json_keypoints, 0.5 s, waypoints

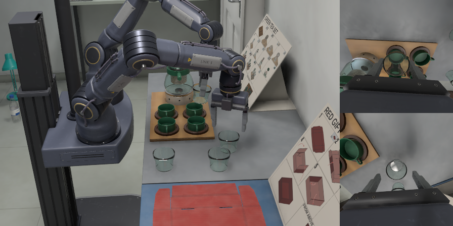R 508 -263 97, 0 0 -100, 91 -42 -1, 90. L 447 -26 123, -14 1 -99, -8 -100 0, 70. Base. Camera 264 -1587 871, 3 88 -48, 100 -6 -3
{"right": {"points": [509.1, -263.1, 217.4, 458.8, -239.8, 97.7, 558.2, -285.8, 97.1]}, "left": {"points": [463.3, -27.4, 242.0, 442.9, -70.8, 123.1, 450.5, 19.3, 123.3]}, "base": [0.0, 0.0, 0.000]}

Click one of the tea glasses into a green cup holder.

{"right": {"points": [510.1, -261.1, 172.7, 460.5, -238.1, 52.6, 559.5, -285.0, 52.8]}, "left": {"points": [440.7, -23.7, 221.8, 420.4, -62.4, 103.1, 427.6, 17.3, 102.8]}, "base": [0.0, -0.1, 0.000]}
